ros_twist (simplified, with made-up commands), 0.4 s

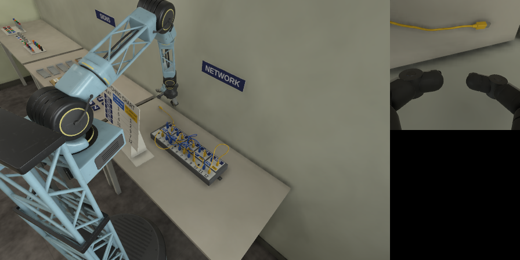R 842 69 148, 37 22 -90, 37 86 36, 27, tips 0 -26 158, 30 116 165, 0 24 160, -30 123 159. Base. Camera -250 -558 1050, 68 26 -69, 41 -91 6

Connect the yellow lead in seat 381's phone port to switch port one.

twist: {linear: {x: 0.105, y: 0.144, z: -0.127}, angular: {x: -0.32, y: -0.07, z: 0.72}}
gripper: {position: 0.027}
thumb: {thumb_x: 0.000, thumb_y: 0.000, thumb_z: 0.000}
index: {index_x: 0.000, index_y: 0.005, index_z: -0.002}
middle: {middle_x: 0.000, middle_y: 0.000, middle_z: 0.000}
ring: {ring_x: 0.000, ring_y: 0.000, ring_z: 0.000}
cmd_vel: {linear: {x: 0.000, y: 0.000}, angular: {z: 0.000}}
